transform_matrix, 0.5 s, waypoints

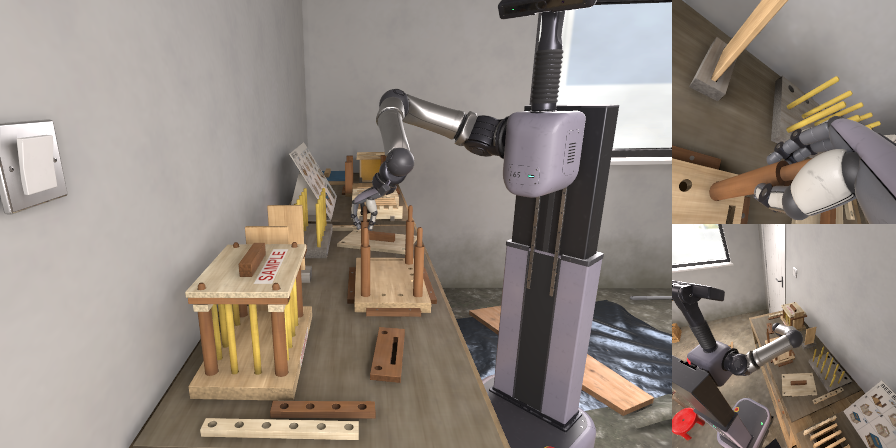R 472 -250 147, -2 -1 -100, 30 -95 0, 18, tips 14 22 105, 20 53 106, 5 53 106, -9 35 49. Base. Camera 1240 573 483, -61 -74 -28, -77 64 -2
matrix: 0.952 0.304 -0.022 0.472 0.304 -0.953 -0.008 -0.250 -0.024 0.001 -1.000 0.147; gripper: 0.018; thumb: 0.014 0.022 0.105; index: 0.020 0.053 0.106; middle: 0.005 0.053 0.106; ring: -0.009 0.035 0.049
base: 0.000 0.000 0.000

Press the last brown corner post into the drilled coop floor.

matrix: 0.953 0.303 -0.015 0.472 0.303 -0.953 -0.007 -0.250 -0.017 0.002 -1.000 0.172; gripper: 0.020; thumb: 0.013 0.022 0.105; index: 0.020 0.055 0.106; middle: 0.005 0.055 0.106; ring: -0.009 0.035 0.050
